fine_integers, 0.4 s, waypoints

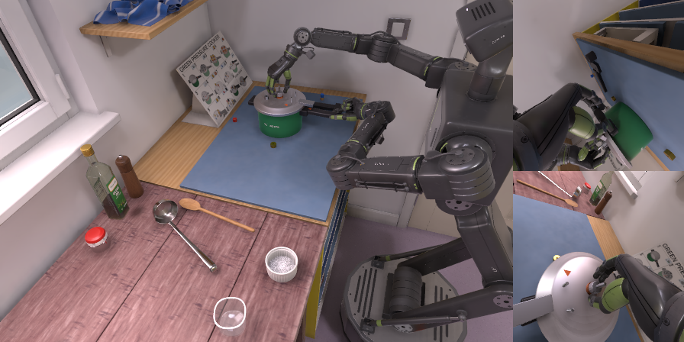R 647 -270 177, 1 0 -100, 72 69 1, 33, tips 15 23 124, 24 71 126, 6 70 126, -10 40 66, -22 39 59. L 419 -254 115, 95 2 -30, 7 96 27, 23, tips 15 -27 124, 24 -64 125, 6 -66 125, -10 -43 56, -22 -42 51. Base. Camera 230 899 877, 32 -67 -67, -93 -37 -7
64721,-26986,17717,12335,28785,75,3278,1484,2272,12402,2358,7077,12555,587,7023,12560,-976,4021,6617,-2150,3947,5936,41856,-25372,11462,2490,18603,2055,2337,1515,-2692,12440,2431,-6422,12540,596,-6636,12543,-985,-4294,5551,-2197,-4158,5057,0,0,0

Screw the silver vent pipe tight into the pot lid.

64763,-27004,17721,12804,28611,71,2060,1489,2833,12423,2358,6477,12555,587,6423,12560,-977,4021,6624,-2161,3961,5891,41902,-25363,11505,2476,18609,2048,849,1413,-3677,12180,2344,-6207,12458,625,-5850,12267,-995,-4314,5534,-2166,-4157,5049,1,7,4
